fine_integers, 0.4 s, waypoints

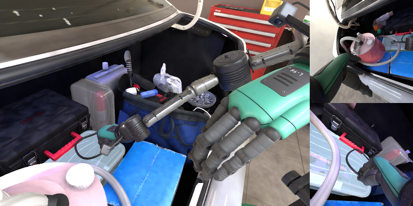R 646 -429 617, 6 -13 -99, 57 -81 14, 0, tips 14 40 125, 20 55 127, 4 52 126, -13 48 122, -27 49 109. L 491 -71 968, 0 0 -100, -100 0 0, 96, tips 15 12 123, 21 -106 124, 4 -106 125, -13 -107 122, -28 -104 102. Camera 677 70 1165, -31 -77 -55, -95 31 10
64602,-42940,61653,28620,9117,233,0,1395,4021,12493,1953,5516,12655,418,5155,12626,-1316,4835,12230,-2717,4887,10946,49137,-7134,96777,-22216,22209,-28,9600,1510,1201,12308,2108,-10570,12422,400,-10624,12529,-1252,-10687,12156,-2814,-10440,10220

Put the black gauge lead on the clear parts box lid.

64545,-42809,61512,28401,9778,292,0,1701,6415,11505,1945,3951,12044,459,4437,12177,-1268,4652,12145,-2709,4885,10947,49154,-7138,96761,-22216,22210,-23,9600,1510,1201,12308,2108,-10570,12422,399,-10624,12529,-1252,-10687,12156,-2814,-10440,10220
